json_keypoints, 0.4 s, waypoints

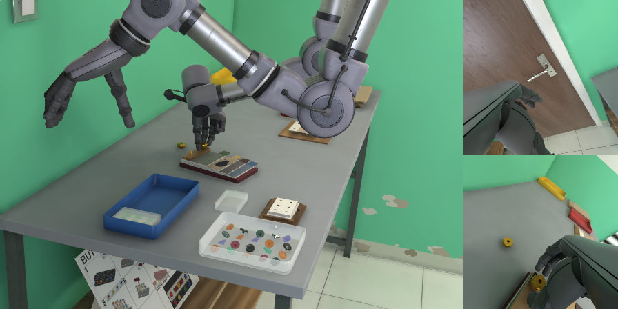R 348 -374 51, 1 1 -100, -35 -94 -1, 35, tips 15 22 124, 23 72 125, 5 72 125, -11 40 66, -27 38 59. L 506 290 318, 0 0 -100, -100 0 0, 96, tips 15 12 123, 26 -105 124, 5 -106 125, -16 -106 122, -40 -102 103. Base. Camera 297 1235 626, -2 -94 -35, -100 -1 6
{"right": {"points": [346.6, -374.3, 170.6, 357.9, -347.7, 50.9, 338.8, -399.5, 50.3], "thumb": [14.9, 21.8, 124.5], "index": [22.7, 71.8, 125.3], "middle": [5.0, 72.3, 124.9], "ring": [-11.3, 40.1, 66.0], "little": [-27.1, 37.9, 59.4]}, "left": {"points": [505.7, 289.8, 437.6, 447.8, 289.9, 317.5, 563.8, 290.0, 317.7], "thumb": [15.0, 12.0, 123.1], "index": [25.9, -105.4, 124.4], "middle": [5.0, -106.2, 125.3], "ring": [-16.1, -106.3, 121.7], "little": [-39.7, -102.0, 103.2]}, "base": [0.0, 0.0, 0.000]}

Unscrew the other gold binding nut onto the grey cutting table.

{"right": {"points": [346.8, -374.1, 170.8, 373.2, -365.2, 50.8, 320.9, -383.1, 50.7], "thumb": [15.2, 21.5, 124.8], "index": [22.5, 71.7, 125.3], "middle": [5.0, 72.8, 125.7], "ring": [-11.3, 40.1, 66.1], "little": [-27.5, 38.1, 58.8]}, "left": {"points": [505.7, 289.9, 437.5, 447.7, 289.8, 317.5, 563.7, 289.9, 317.5]}, "base": [-0.1, -0.1, 0.000]}
